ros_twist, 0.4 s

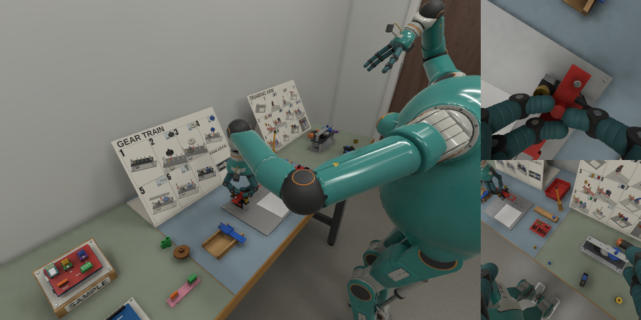R 287 -199 406, 45 44 -78, 61 -79 -9, 126, tips 0 -75 146, 12 74 147, -12 74 147. L 470 399 60, -1 0 -100, 88 47 -1, 0, tips 0 10 130, 12 -14 132, -12 0 127. Base. Camera 31 897 589, 57 -64 -51, -76 -65 -2

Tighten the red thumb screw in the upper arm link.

right_twist: {linear: {x: 0.000, y: 0.000, z: 0.000}, angular: {x: 0.00, y: 0.00, z: 0.00}}
right_gripper: {position: 0.126}
right_thumb: {thumb_x: 0.000, thumb_y: 0.000, thumb_z: 0.000}
right_index: {index_x: 0.000, index_y: 0.000, index_z: 0.000}
right_middle: {middle_x: 0.000, middle_y: 0.000, middle_z: 0.000}
left_twist: {linear: {x: 0.000, y: 0.000, z: 0.000}, angular: {x: 0.00, y: 0.00, z: 0.00}}
left_gripper: {position: 0.018}
left_thumb: {thumb_x: 0.000, thumb_y: 0.018, thumb_z: -0.001}
left_index: {index_x: 0.000, index_y: -0.016, index_z: -0.001}
left_middle: {middle_x: 0.000, middle_y: -0.032, middle_z: 0.004}
cmd_vel: {linear: {x: 0.000, y: 0.000}, angular: {z: 0.000}}
